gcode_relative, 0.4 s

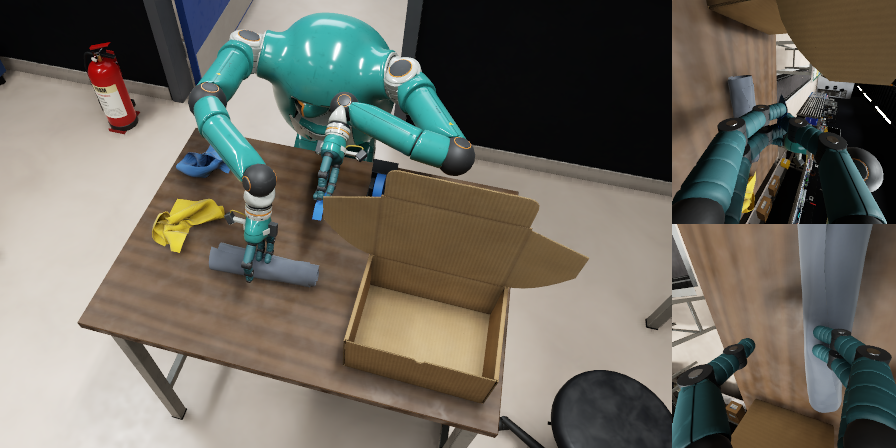R 705 1 83, 36 -1 -93, -93 5 -36, 64, tips 0 -41 145, 12 40 147, -12 40 147. L 537 117 193, 93 0 -38, 38 -4 93, 0, tips 0 2 145, 12 -6 147, -12 -2 146. Base. Camera 1329 351 1184, -58 -14 -80, -25 97 1

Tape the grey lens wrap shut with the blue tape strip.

T1 G91 G1 X0.3 Y-0.6 Z2.6 A0.0 B0.0 C0.0 S66.9
T2 G91 G1 X1.7 Y-8.4 Z-4.0 A0.0 B-0.7 C0.0 S0.0
